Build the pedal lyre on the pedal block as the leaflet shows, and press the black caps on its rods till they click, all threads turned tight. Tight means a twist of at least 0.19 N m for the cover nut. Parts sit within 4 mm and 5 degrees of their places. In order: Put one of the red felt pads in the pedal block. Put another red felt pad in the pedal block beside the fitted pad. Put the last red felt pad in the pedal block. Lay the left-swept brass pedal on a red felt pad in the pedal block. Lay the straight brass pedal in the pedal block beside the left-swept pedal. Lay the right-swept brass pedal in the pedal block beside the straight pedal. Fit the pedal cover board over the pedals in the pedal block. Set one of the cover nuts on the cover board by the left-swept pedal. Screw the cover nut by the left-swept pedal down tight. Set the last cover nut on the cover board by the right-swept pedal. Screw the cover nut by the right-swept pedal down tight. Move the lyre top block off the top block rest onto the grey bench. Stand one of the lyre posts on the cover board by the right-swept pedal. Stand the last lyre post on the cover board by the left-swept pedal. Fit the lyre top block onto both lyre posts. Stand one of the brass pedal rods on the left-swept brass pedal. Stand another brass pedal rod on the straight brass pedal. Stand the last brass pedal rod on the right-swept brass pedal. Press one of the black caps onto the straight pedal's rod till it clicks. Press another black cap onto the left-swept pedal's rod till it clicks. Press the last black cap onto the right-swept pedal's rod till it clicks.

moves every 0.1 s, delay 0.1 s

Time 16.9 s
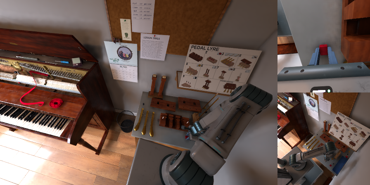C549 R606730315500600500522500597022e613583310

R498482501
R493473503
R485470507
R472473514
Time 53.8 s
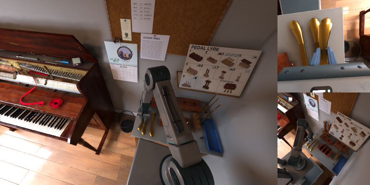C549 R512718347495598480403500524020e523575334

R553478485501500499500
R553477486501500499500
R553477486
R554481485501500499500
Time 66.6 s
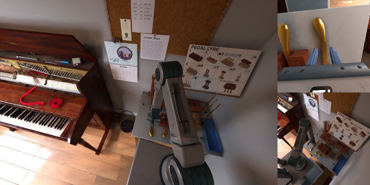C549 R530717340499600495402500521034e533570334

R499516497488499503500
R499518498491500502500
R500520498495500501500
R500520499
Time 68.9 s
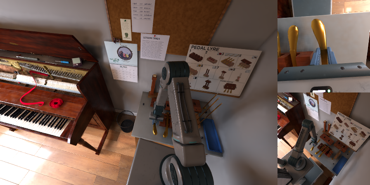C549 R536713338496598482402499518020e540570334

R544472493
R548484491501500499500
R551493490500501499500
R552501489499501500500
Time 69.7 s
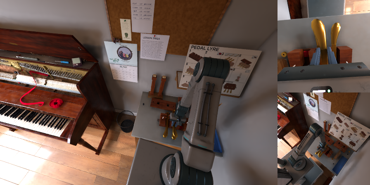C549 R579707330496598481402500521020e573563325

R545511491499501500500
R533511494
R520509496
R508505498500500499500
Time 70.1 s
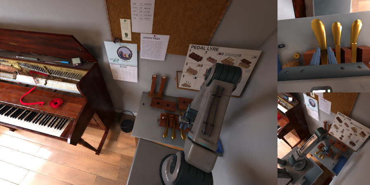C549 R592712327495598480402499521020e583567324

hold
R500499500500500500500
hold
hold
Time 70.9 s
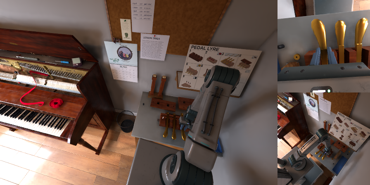C549 R594716327495598480402500522020e585572326

R500515500
R500512501
R500508500
R500505500
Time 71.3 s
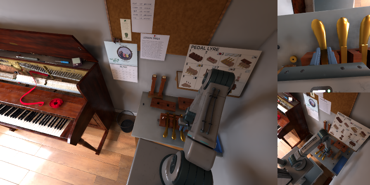C549 R594722327495598480402500522020e586577328

R500503500
hold
hold
hold
R500499500500500499510
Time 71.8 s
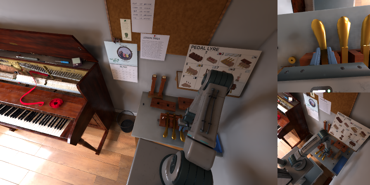C549 R594723327495598480402500522019e587579329

R500499500500500499508
hold
hold
hold
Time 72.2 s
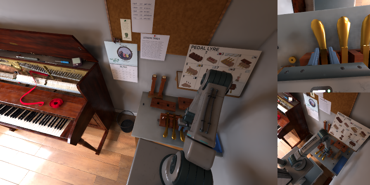C549 R594723327496598480402501522027e586578329

hold
R500491499
R500482498
R499474497
R497473500501501500507
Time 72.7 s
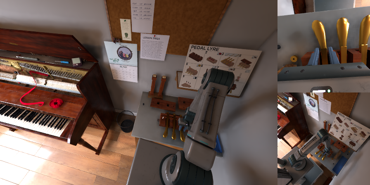C549 R594720327496598480402501522027e585575328

R489477514503501499500
R479485529505502497509
R471495540506502496500
R468503545506502497509
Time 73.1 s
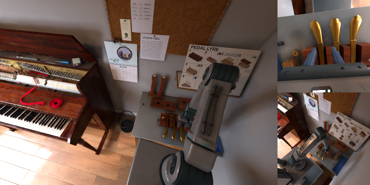C549 R590710332498599484403501523044e579566326

R467505546506502497500
R467504546506501497508
R466501546506500498500
R466499546506500499507
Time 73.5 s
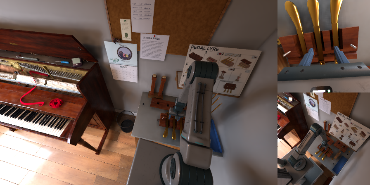C549 R576712351502600492403504526061e564568332

R467498547505500499500
R468497547504500499506e466509508
R469496548e469511507
R470495547502500501503e475513507
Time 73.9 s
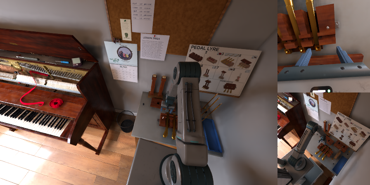C549 R562711370503600499404504526074e551572335

R471495548
R473496549501500501500
R474498548500500501500
R477501544500501502500
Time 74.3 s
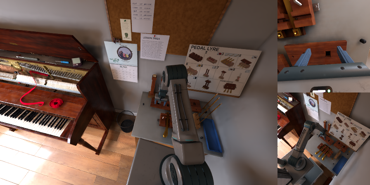C549 R550709390502600500404502526077e541578339

R483505533
R490509520
R496507509
hold
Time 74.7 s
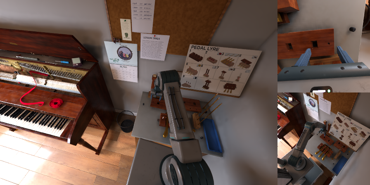C549 R542711403501600500404501527077e538588342

hold
hold
hold
R499507499
R498515499500500501500
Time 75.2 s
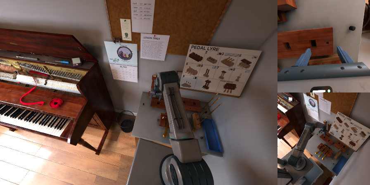C549 R542711404501600500404501527077e538589342

R498522499
R499523500
R500522500
R500521500
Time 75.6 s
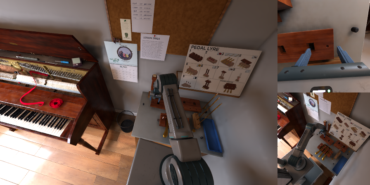C549 R541719404500600500404500527077e538595344

R500517500
R500512500
R500506500
hold
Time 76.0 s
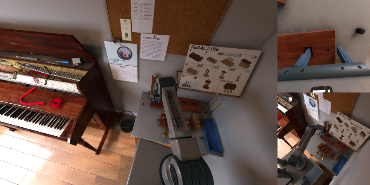C549 R541727404500600500404500527077e538602345

hold
hold
R500500500500500500460
R500500500500500500460
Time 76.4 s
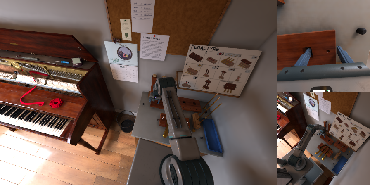C549 R541727404500600500404500527067e538602345

R500500499500500500460
R500500499500500500490
R500500499500500500490
R500500500500500500490
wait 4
R501490500
R501481498
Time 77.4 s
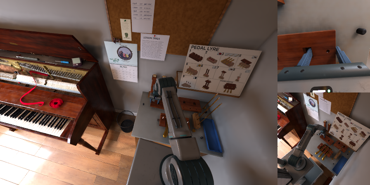C549 R541727404500600500404500527067e538602345

R505470490
R508467477
R514469464499499498500
R518475454
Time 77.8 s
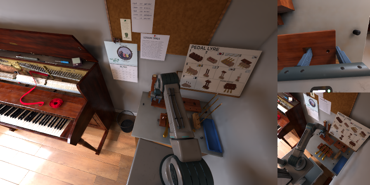C549 R543717400499600501404499527067e540590343

R520478450498498499500
R519477449
R519478449499499499500
R518481448500499499500
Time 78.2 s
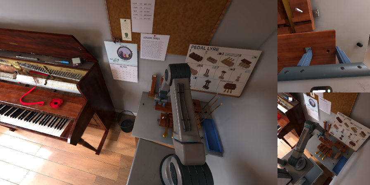C549 R550707380500600500403500525067e545572336

R516488448500498499500
R514495450
R511502462
R507506476
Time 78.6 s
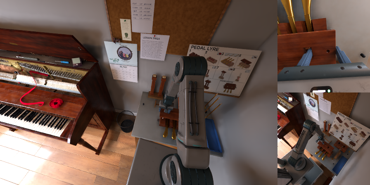C549 R557702360500600501403500523067e552561329

R503505489
hold
hold
hold
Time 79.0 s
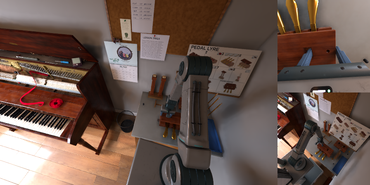C549 R559704353500600500403500523067e554561328

R501503500500499499500
R501506500
R501508500
R500508501
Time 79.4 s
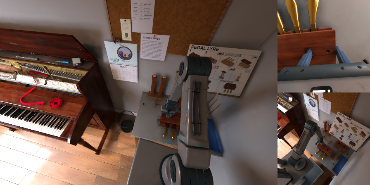C549 R559705353500600500402500522067e555562329

R500508500
R500509500
R501511500
R501513500
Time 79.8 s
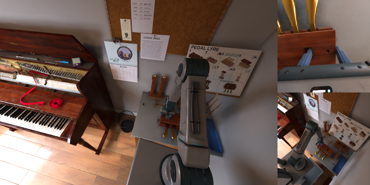C549 R559709353500600500402500522067e555565331

R500513500
R500511500
R500508500
R501505500
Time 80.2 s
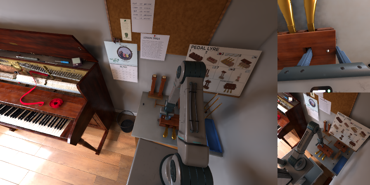C549 R559715353500600500402500522067e556570334

R501502500
hold
hold
R500501500500500499510
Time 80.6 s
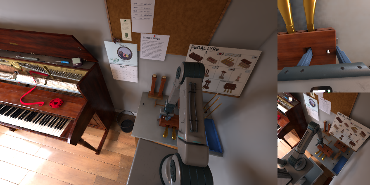C549 R559716353500600500402500522067e556571335

R500501500500500499509
hold
hold
hold
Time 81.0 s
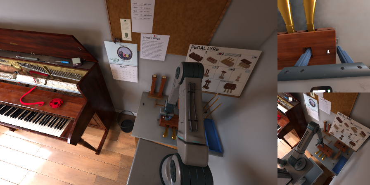C549 R559717353501600500402501522076e555571335

hold
R500491499
R502481499
R509473496501500501500
R519472491502499501491
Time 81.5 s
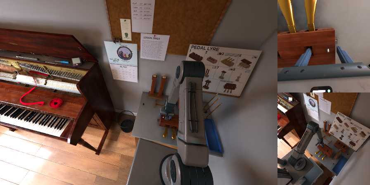C549 R559713353501600500402501522076e555568333

R534479484504498501500
R545489479506497501491
R551497475506497500500
R552499475506497500496
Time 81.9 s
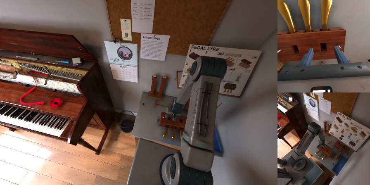C549 R572704348499600506402498520062e569560325

R551501474505497499500
R553502475505497499495
R552503475504497499500
R553504476504497499494
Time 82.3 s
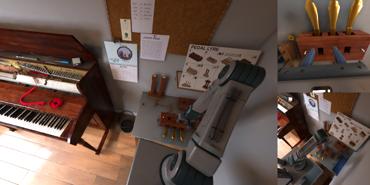C549 R596705336500599514401498514053e596560310

R553506477505496498500
R552509480506495498495
R545518490507491499500
R536525501507488499500
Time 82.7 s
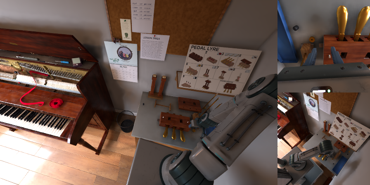C549 R615707328501598520400499509042e610563298

R521527507505490499500
R508522508503494499500
R500512505
hold
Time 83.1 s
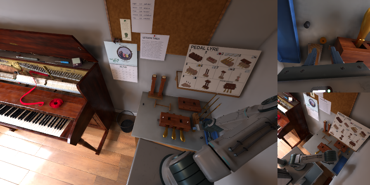C549 R625718330499596527400500495042e623576290

R500500500
hold
R500501500
R500509500
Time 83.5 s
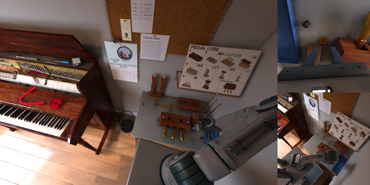C549 R625718330499596528400500495042e623576291

R501517500
R501524500
R501524500
R500520499
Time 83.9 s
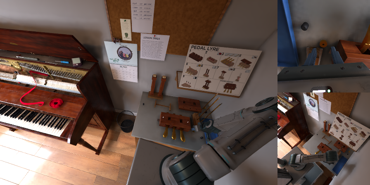C549 R626724330499596528400500495042e625582292

R500514500
R500508500
hold
R500500500
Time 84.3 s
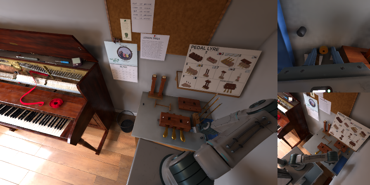C549 R626731330499596528400500495042e626588294

hold
R500500500500500500460
R500500500500500500460
R500500500500500500473
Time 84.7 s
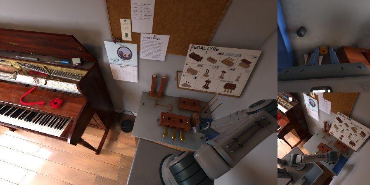C549 R626731330499596528400500495024e626588294

hold
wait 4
R500490500
R499480498500499500500
R496469491499495500500
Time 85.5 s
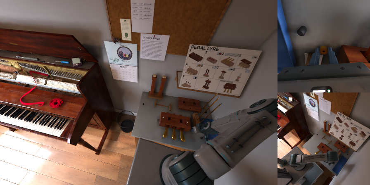C549 R626727330499596528400500495023e625584293

R490465483497488499500
R481464477495478499500
R471469477493470499500
R463475486494465499500
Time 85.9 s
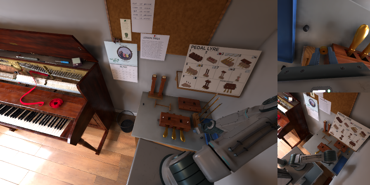C549 R620715323495597522404501473023e622573289

R457480500495464499500
R454484513496464500500
R452486522496464501500
R452487527497464502500
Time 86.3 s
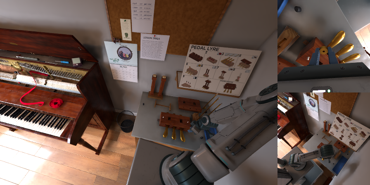C549 R603706324488599511429499430023e614564293

R452488531499465502500
R452489532500466503500
R452489533500466504500
R453489533501465505500e497512516
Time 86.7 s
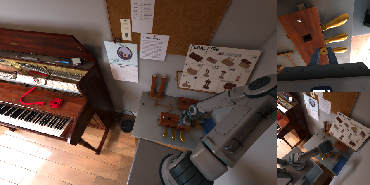C549 R583702336482598501472496404023e608563300

R453489532502465505500e496514518
R454491529502466505500
R458493526502468505500
R469498519502475505500
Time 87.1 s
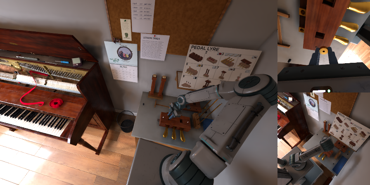C549 R563697349477597492521497402023e607569307

R479502512502484504500
R490503505501492502500
hold
hold
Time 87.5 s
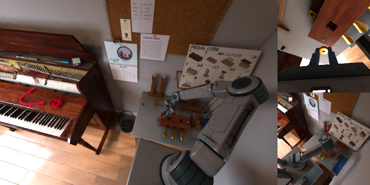C549 R555698353475596489541500409023e607575313

hold
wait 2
R500506500
R500512500
R499517500
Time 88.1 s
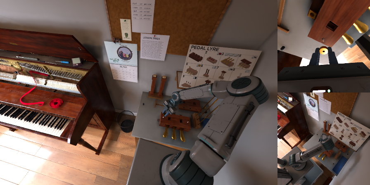C549 R556699353475596489541500409023e606576313

R499517500
R500517500
R500513500
R500508500
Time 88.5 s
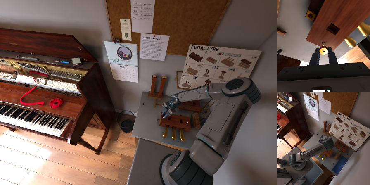C549 R555706353475596489541500409023e606581316

hold
hold
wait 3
R500501500
R500503500
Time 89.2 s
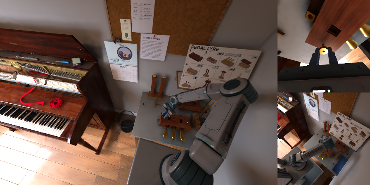C549 R555708353475596489541500409023e606582317

R500504500
R500504500
R500504500
R500504500
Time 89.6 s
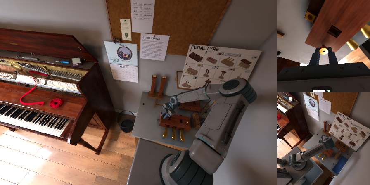C549 R555709353475596489541500409023e606583318

R500504500
R500504500
R500503500
R500500500
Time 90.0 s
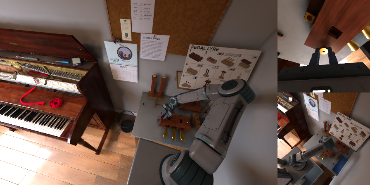C549 R555711353475596489541500409023e606584318

hold
hold
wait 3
R500500500500500500513
hold
